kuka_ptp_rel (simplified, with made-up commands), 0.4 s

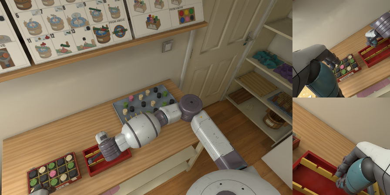R joints 130 8 -95 103 54 -90 97, 702 216 75, 8 -2 -100, 100 -1 8, 0, tips 21 49 153, 33 67 154, 9 68 154. L joints 98 115 -27 132 108 -76 30, 425 450 331, 0 -1 -100, -100 -1 0, 119, tips 21 14 152, 30 -130 154, 6 -130 154. Torso joints 323. Base. Camera 199 222 1024, 58 -32 -75, -47 -88 1

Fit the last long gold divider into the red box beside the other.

R: PTP_REL {A1 -0.12, A2 -0.18, A3 -0.66, A4 -0.07, A5 -0.21, A6 0.11, A7 0.90}
L: PTP_REL {A1 -0.01, A2 0.00, A3 -0.03, A4 0.06, A5 -0.04, A6 0.03, A7 0.04}
